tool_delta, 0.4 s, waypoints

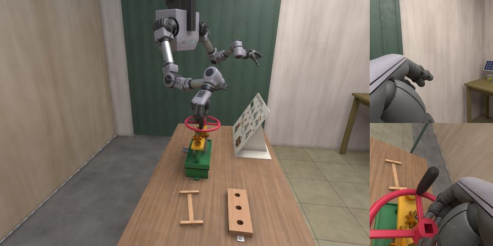R 84 373 1022, 1 100 -1, -63 0 -77, 24, tips 15 27 124, 22 67 126, 5 65 125, -12 43 55, -28 40 51. L 604 179 1862, 76 65 5, -37 50 -78, 96, tips 15 12 123, 26 -105 124, 5 -106 125, -16 -106 122, -40 -102 103. Base. Camera 1429, 0 36 93, 100 0 0

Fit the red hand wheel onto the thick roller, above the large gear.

R498500501495510497486t505539482i498479492m500480490r500500500l500499501 L500500500500500499500 B500500500
